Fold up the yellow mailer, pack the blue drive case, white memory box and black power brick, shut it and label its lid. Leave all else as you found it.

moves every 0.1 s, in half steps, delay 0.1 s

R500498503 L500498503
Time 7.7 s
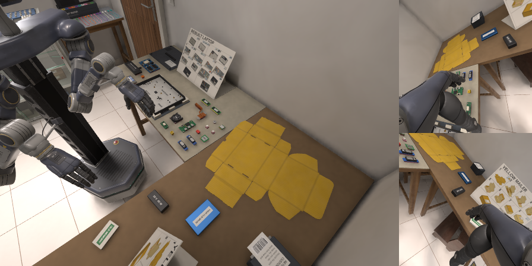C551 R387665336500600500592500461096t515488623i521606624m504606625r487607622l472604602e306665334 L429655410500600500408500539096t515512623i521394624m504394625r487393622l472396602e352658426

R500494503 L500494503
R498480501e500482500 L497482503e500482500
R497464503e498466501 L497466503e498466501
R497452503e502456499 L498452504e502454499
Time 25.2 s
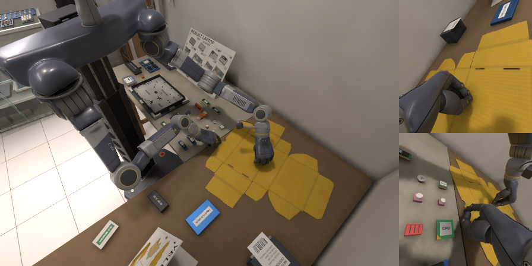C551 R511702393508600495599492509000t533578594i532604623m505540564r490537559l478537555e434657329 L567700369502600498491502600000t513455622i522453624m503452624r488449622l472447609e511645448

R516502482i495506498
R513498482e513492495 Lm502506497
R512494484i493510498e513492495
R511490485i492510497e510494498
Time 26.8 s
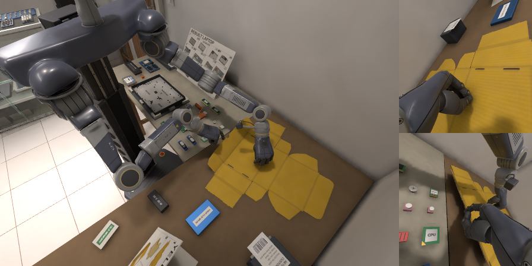C551 R513690391508600495599493511000t533578594i526612621m505540564r490537559l478537555e438652326 L567700369502600498491502600000t513454622i522454624m505451624r488449622l472447609e511645449

R482512511i494512494e498508509
R470534524i506493504e489516512
R475554518i509488506e481520512
R490560508i506490505e478518509
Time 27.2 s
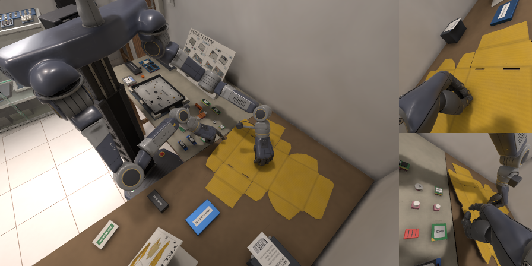C551 R509695394507600494599493508000t533578594i523619617m505540564r490537559l478537555e437654328 L567700369502600498491502600000t513454622i522454624m505451624r488449622l472447609e511645449

R503540497i504494502e489510503
R512512490e498500496
R518490486i501498501e505492494
R516480488e510490492
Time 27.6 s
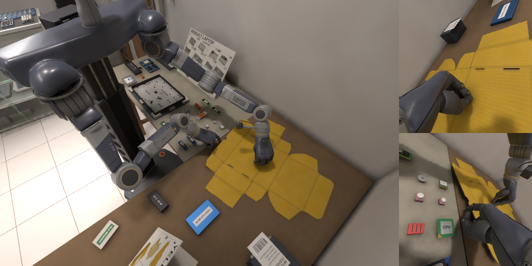C551 R510701393507600494599494508000t533578594i529610621m505540564r490537559l478537555e435656329 L567700369502600498491502600000t513455622i522454624m505451624r488449622l472447609e511645449

R519472485e512488490
R522466482e515484489
R518476484
Ri497504498
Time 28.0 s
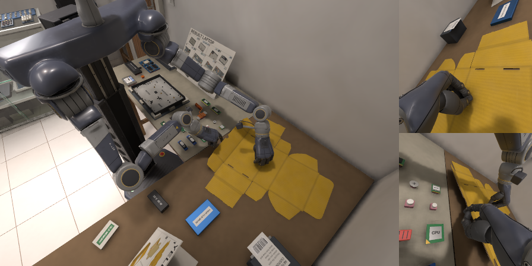C551 R513695391507600495599493509000t533578594i531605623m505540564r490537559l478537555e437654327 L567700369502600498491502600000t513454622i522454624m505451624r488449622l472447609e511645449

R505498491
Ri496506498
Ri496508497
R507498493
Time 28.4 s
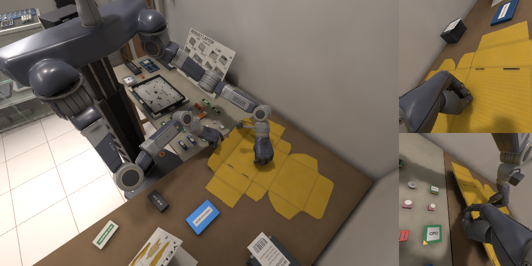C551 R513695391507600495599494509000t533578594i530605623m505540564r490537559l478537555e438653327 L567700369502600498491502600000t513454622i522454624m505451624r488449622l472447609e511645449

R519488482i496509497
R531474472
R542472463i496509497
R546478461i496508497
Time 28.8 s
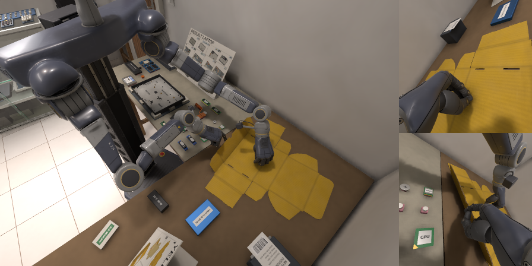C551 R518690387507600495599493509000t533578594i529610621m505540564r490537559l478537555e440650325 L567700369502600498491502600000t513454622i522454624m505451624r488449622l472447609e511645449

R548486460e519476488
R548496460i497505497e516478488
R546508461i498505497
R544518464i498504498
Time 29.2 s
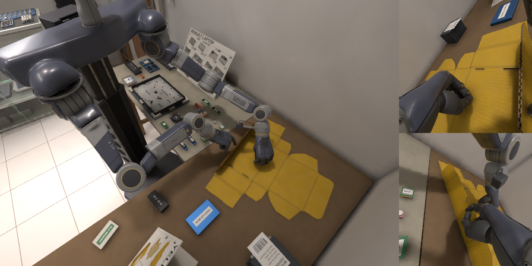C551 R527689380507600494599494509000t533578594i528612621m505540564r490537559l478537555e443647323 L567700369502600498491502600000t513454622i522454624m505451624r488449622l472447609e511645449

R535530470
R529536475
R515534478i499502499
R503532473
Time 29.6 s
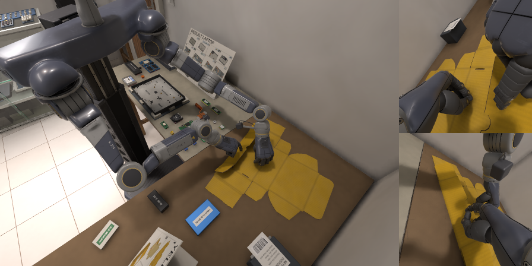C551 R533693375509599495599491509000t533578594i529611621m505540564r490537559l478537555e443647324 L566700369502600498491502600000t513454622i522454624m505451624r488449622l472447609e511645449

R494530468
R488526462i496503499e484500485
R487522458i494498502
R484518455498508509500i492493505
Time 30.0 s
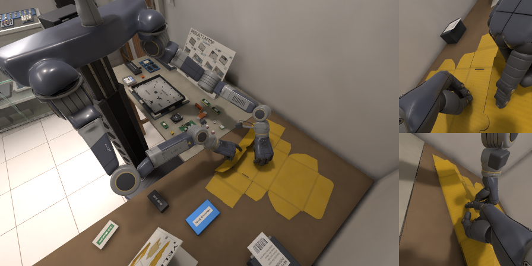C551 R531695372511599496599490511000t533578594i537620616m505540564r490537559l478537555e439648321 L566700369502600498491503600000t513454622i522454624m505451624r488449622l472447609e511645449

R482516454
R481514456i488488507
R480514457i486486507
R481516458i486487507
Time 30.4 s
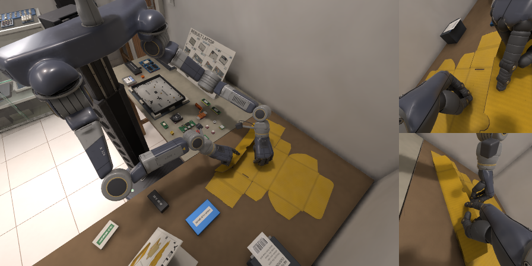C551 R526695366511599496599489511000t533578594i539622615m505540564r490537559l478537555e433649318 L566700369502600498491502600000t513454622i522454624m505451624r488449622l472447609e511645449

R481516458i485484507
R481514458i485483507e487496485
R485498470i484481508
R485478484i485481507
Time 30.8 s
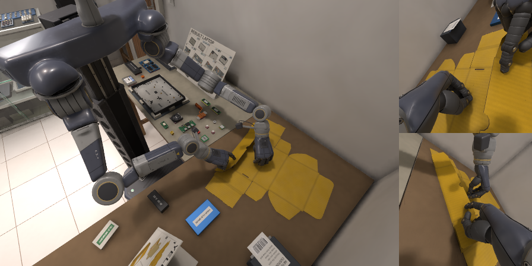C551 R522695361511599496599489511000t533578594i534615618m505540564r490537559l478537555e426650315 L566700369502600498491503600000t513454622i522454624m505451624r488449622l472447609e511645449

R480466501i486486504
R470460518i491492502
R457464526i494494501
R446476532i499498500e489504501
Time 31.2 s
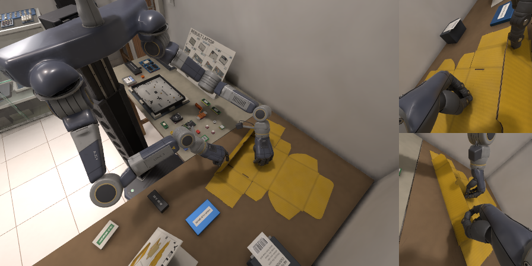C551 R516687363508600495599492508000t533578594i518598624m505540564r490537559l478537555e426649313 L566700369501600498491502600000t513454622i522454624m505451624r488449622l472447609e511646449

R446496529i502498501 L490536505
R450516522i506508499 L492532503
R458528508494494500500i508511498 L492530503
R466530493490488496500i508512497 L493528502
